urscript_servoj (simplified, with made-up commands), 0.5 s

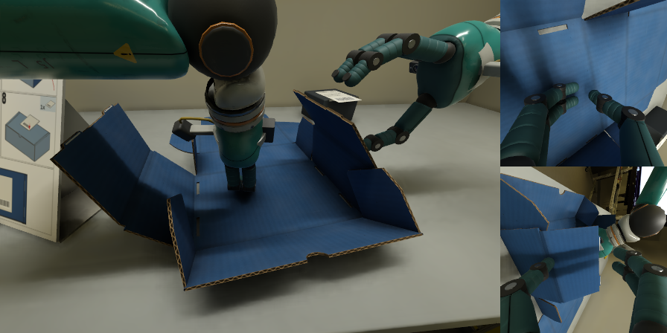R joints 93 84 -111 105 1 47 64, 408 -175 963, -2 90 -44, 0 44 90, 87, tips 0 -53 145, 12 51 147, -12 51 147. L joints 77 27 -74 103 -139 83 79, 469 -40 844, 46 -11 -88, 86 -20 47, 14, tips 0 16 145, 12 -15 147, -12 -15 147. Torso joints 474. Base. Head -7 35. Camera 194 -11 1044, 81 -11 -57, -13 -99 0
right: servoj([1.6253, 1.4581, -1.9314, 1.8386, 0.0153, 0.8185, 1.1198])
right: rq_move(79)
right: set_thumb([0.000, -0.053, 0.145])
right: set_index([0.012, 0.051, 0.147])
right: set_middle([-0.012, 0.051, 0.147])
left: servoj([1.3362, 0.4648, -1.2985, 1.7931, -2.4189, 1.4433, 1.3858])
left: rq_move(227)
left: set_thumb([0.000, 0.016, 0.145])
left: set_index([0.012, -0.015, 0.147])
left: set_middle([-0.012, -0.015, 0.147])
set_torso([0.474])
set_base([0.000, 0.000, 0.0000])
set_head([-0.1307, 0.6068])

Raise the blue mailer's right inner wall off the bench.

right: servoj([1.6265, 1.4704, -1.9325, 1.8352, 0.0231, 0.8284, 1.1080])
right: rq_move(93)
right: set_thumb([0.000, -0.046, 0.145])
right: set_index([0.012, 0.047, 0.147])
right: set_middle([-0.012, 0.046, 0.147])
left: servoj([1.3293, 0.4614, -1.3091, 1.7850, -2.4279, 1.4370, 1.3880])
left: rq_move(193)
left: set_thumb([0.000, 0.016, 0.146])
left: set_index([0.012, -0.032, 0.151])
left: set_middle([-0.012, -0.031, 0.151])
set_torso([0.473])
set_base([0.000, 0.000, -0.0001])
